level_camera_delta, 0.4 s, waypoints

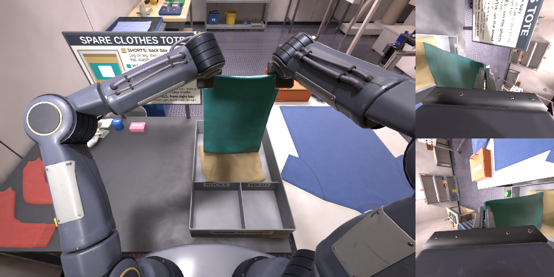R 236 312 555, 24 60 76, 0 78 -62, 3. L -7 313 555, 0 62 78, 0 -78 62, 3. Base. Head 0 49. Camera 784, 0 75 66, 100 0 0

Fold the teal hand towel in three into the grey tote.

R500514459501500500501 L499514459502500500499 B500499500 E500499
